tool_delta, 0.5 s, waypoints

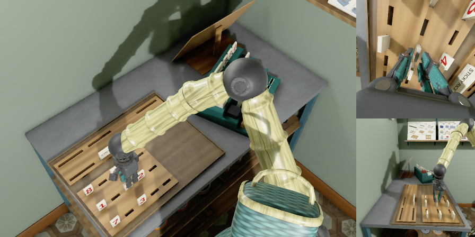R -190 1261 671, 0 100 0, -68 0 73, 22. Base. Camera 1337, 0 80 60, 100 0 0

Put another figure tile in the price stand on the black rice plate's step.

R501498528500501500503 B500500500
